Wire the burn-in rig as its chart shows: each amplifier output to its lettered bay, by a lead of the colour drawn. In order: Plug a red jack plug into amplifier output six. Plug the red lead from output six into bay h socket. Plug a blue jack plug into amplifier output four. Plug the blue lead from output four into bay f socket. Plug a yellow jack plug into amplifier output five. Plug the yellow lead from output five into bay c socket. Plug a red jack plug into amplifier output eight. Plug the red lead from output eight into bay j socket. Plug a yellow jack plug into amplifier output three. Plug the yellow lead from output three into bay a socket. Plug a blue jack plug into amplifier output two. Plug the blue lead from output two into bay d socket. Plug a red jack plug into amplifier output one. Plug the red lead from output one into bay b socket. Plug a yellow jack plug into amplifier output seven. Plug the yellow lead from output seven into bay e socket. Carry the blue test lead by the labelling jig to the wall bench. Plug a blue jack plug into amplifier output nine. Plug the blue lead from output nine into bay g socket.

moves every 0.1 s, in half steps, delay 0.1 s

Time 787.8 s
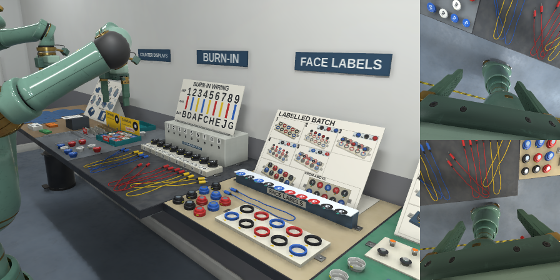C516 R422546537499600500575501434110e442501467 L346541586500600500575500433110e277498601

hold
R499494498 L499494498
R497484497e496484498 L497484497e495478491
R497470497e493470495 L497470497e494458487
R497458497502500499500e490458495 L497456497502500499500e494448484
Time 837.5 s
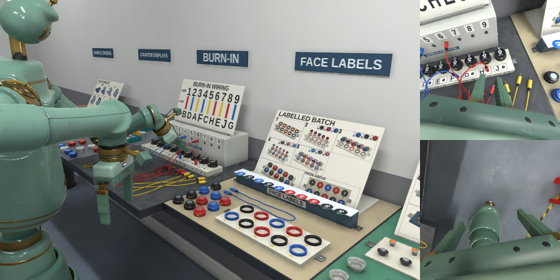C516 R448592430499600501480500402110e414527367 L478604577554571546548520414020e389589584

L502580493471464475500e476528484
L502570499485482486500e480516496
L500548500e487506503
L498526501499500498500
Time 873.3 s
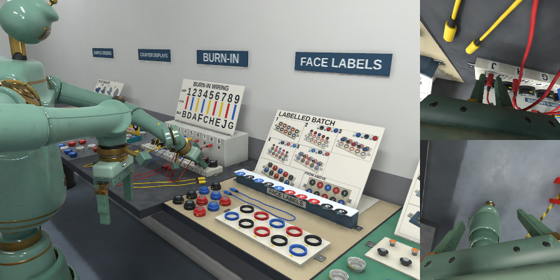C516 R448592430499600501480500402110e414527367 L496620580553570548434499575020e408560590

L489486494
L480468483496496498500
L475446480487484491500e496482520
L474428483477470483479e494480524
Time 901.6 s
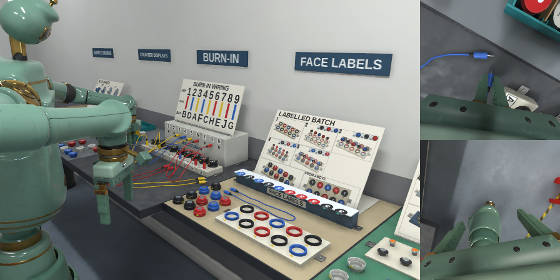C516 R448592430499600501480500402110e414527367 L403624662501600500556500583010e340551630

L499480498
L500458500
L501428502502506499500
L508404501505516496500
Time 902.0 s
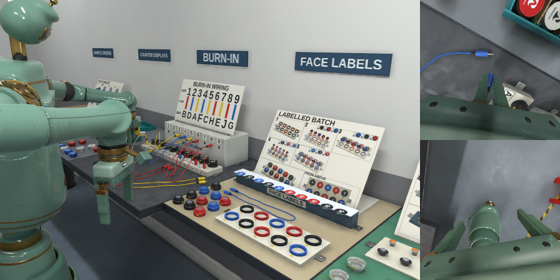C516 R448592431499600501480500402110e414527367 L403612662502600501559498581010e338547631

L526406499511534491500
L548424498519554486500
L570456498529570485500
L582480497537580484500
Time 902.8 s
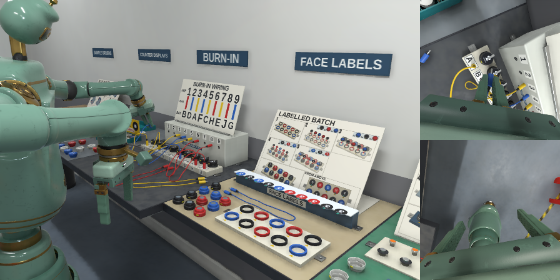C516 R448592431499600501480500402110e414527367 L433598661532590531594471484010e344549630

L580498497558574500500
L570506498561568503500
L546530498552554505500
L524550500539538506500
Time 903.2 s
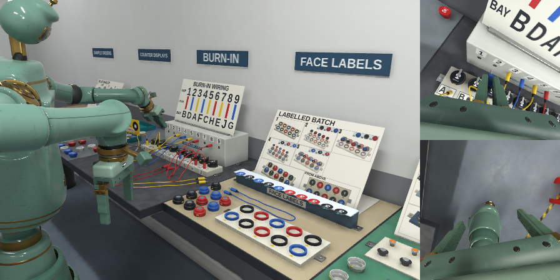C516 R448592430499600501480500402110e414527367 L448600660549575544573493432010e349554629

L514546507523520502500
L508534509508508501500
L504518505503502500500
hold
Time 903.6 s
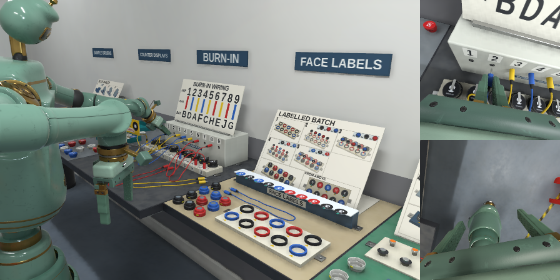C516 R448592431499600501480500402110e414527367 L450608662553571547566501425010e350558628

hold
hold
L505500506
L512500511
L517498514
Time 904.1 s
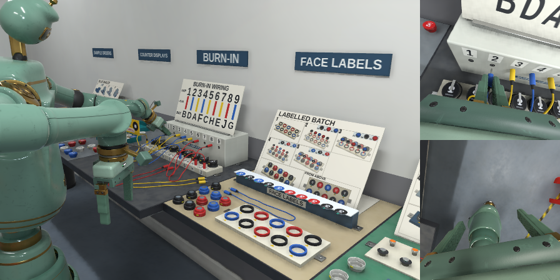C516 R448592430499600501480500402110e414527367 L451608663553571547566501425010e352558628

L519498518
L521498519
L521498519
L520498517
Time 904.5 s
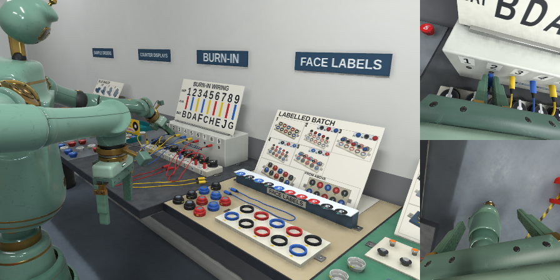C516 R448592430499600501480501402110e414527367 L454608666552572547566501425011e356559627

L515498514
hold
hold
hold
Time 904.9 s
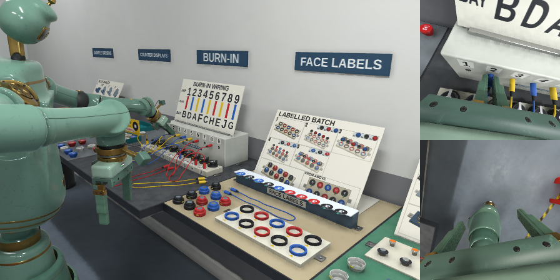C516 R448592430499600501480501402110e414527367 L454608666551572547566502425010e356559626

hold
L505498506
L499498498
L497498497
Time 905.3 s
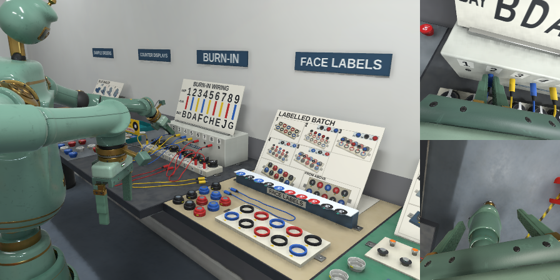C516 R448592431499600501480500402110e414527367 L454608666552571547566502425010e355559627

hold
L500498497
hold
L500498497500500500510
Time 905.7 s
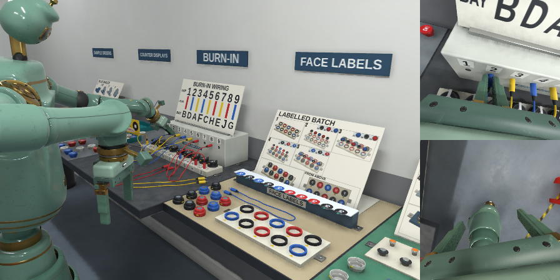C516 R448592431499600501480500402110e414527367 L454608666552571547566502425010e355559627

hold
hold
hold
L496498498
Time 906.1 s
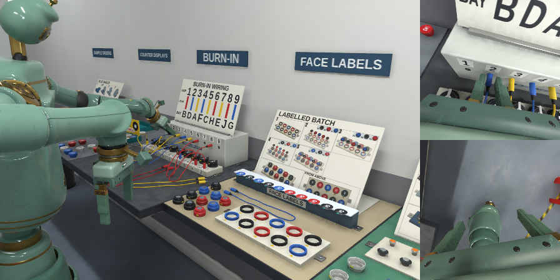C516 R448592430499600501480500402110e414527367 L454608665552571547566502425020e355559627

L487484491
L476468481
L468458475498496501500
L459458474495492504500
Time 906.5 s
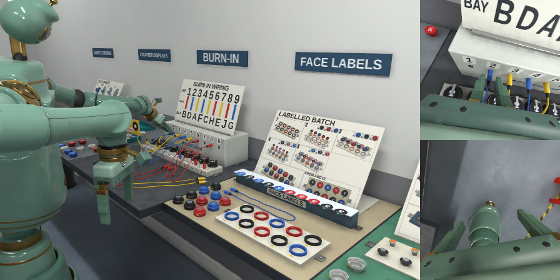C516 R448592430499600501480500402110e414527367 L450602662552571548567501426020e350556628

L445468482494490505500
L430484492492488507500
L404494496491484505500
L385498496492484507500
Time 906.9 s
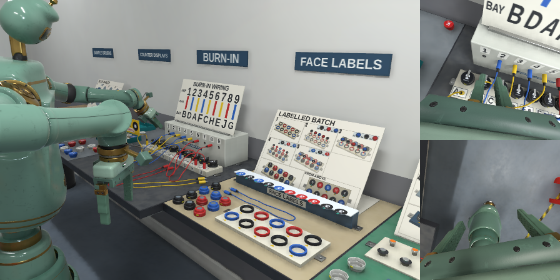C516 R448592431499600501480500402110e414527367 L434597659545575549574500432020e338548630

L376500494492486507500
L376502494492484507500
L373502494492484507500
L378500494492486507500e428416472
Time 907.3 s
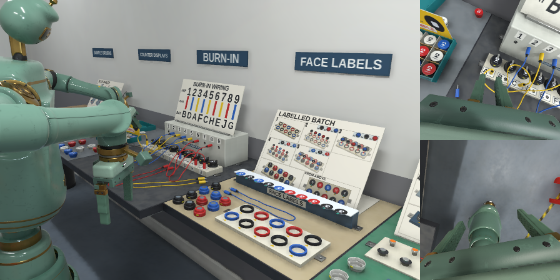C516 R448592431499600501480500402110e414527367 L403597657535580550582501442020e319530628

L395500495494488505500
L419500498495490504500
L452502499
L480500499
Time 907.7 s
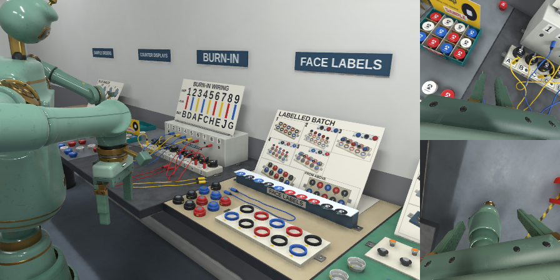C516 R448592430499600501480500402110e414526367 L389597657530581550585501447020e309518622

L494500500498498501500
hold
hold
L504512507506496498500
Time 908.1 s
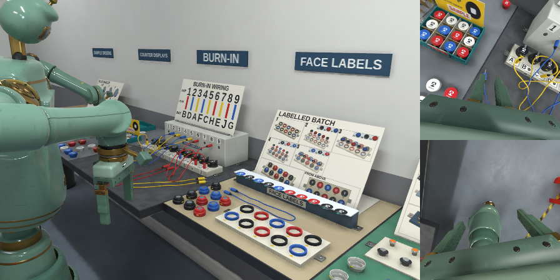C516 R448592431499600501480500402110e414526367 L388598657530582549585501448020e309518622

L506528516512490495500
L507552523516484491500
L508570525521480490500
L506574516516484491500
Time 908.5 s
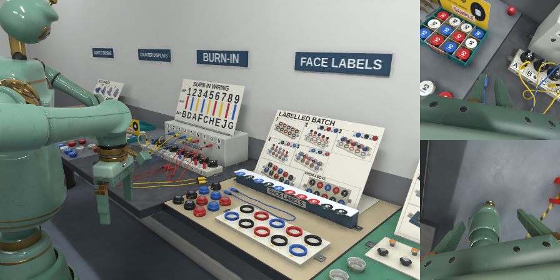C516 R448592431499600501480500402110e414526367 L390611662527573563591502459020e315527626

L504570507509492495500
L500548503
L498524501
L497510500
